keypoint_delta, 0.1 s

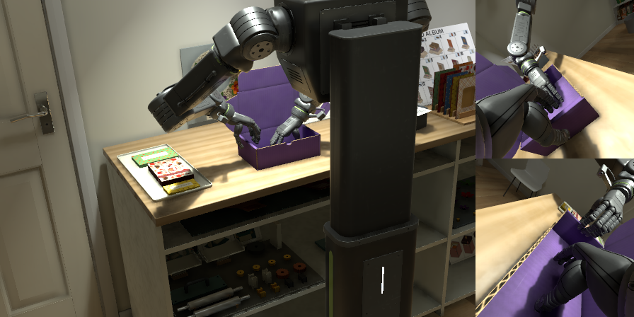R 121 743 1752, -2 100 0, -92 -1 -38, 73, tips 13 -3 105, 18 83 106, 3 83 105, -10 83 102, -23 83 89. L -8 682 1694, 13 99 2, -91 13 -40, 40, tips 13 -13 104, 18 -65 105, 3 -65 105, -10 -65 102, -23 -67 92. Base. Camera 1597, -3 40 92, 100 7 0

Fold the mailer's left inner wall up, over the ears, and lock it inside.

R500502500497499498505500501t500501500i500499500m500499500r500499500l500501499 L494483495497501507504498511t500501500i500500500m500500500r500500500l500500500 B500500500
